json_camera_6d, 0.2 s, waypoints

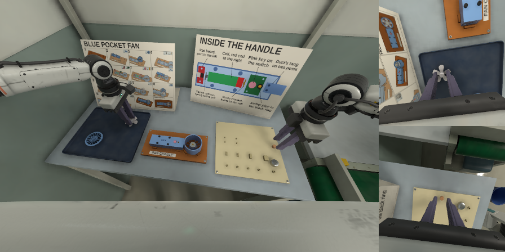R 360 66 505, 0 58 82, -14 81 -57, 30. L -282 -33 602, 0 58 82, -14 81 -57, 28. Base. Head 0 55. Camera 494, 0 -57 -82
{"right": {"position": [0.360, 0.066, 0.505], "rotation": [0.991, 0.112, -0.079, -0.137, 0.810, -0.570], "gripper": 0.030}, "left": {"position": [-0.282, -0.033, 0.602], "rotation": [0.990, 0.113, -0.078, -0.138, 0.810, -0.570], "gripper": 0.028}, "base": [0.000, 0.000, 0.000], "head": [0.000, 0.960]}

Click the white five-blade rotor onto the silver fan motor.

{"right": {"position": [0.360, 0.066, 0.505], "rotation": [0.991, 0.113, -0.078, -0.137, 0.810, -0.570], "gripper": 0.030}, "left": {"position": [-0.282, -0.033, 0.602], "rotation": [0.991, 0.112, -0.079, -0.137, 0.810, -0.570], "gripper": 0.008}, "base": [0.000, 0.000, 0.000], "head": [-0.001, 0.959]}
